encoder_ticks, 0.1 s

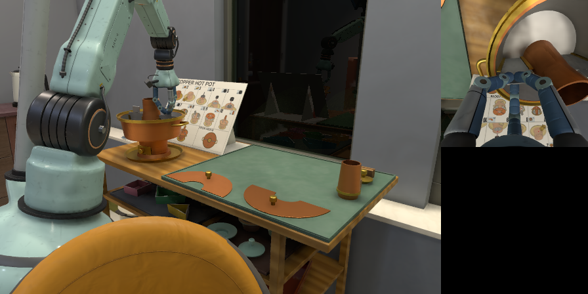R joints -47 19 91 -7 54 -35, 362 394 183, 6 12 -99, 8 99 13, 4, tips 0 -10 146, 8 3 146, -11 6 148. Torso joints 145. Base. Camera -163 -704 389, 55 79 -28, 82 -57 -1
1515,2269,3085,1964,2664,1647,4,0,-10,146,8,3,146,-11,6,148,145,0,0,2048

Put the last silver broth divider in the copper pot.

1512,2252,3070,1966,2696,1645,21,0,-21,146,19,10,146,-21,12,147,145,0,0,2048
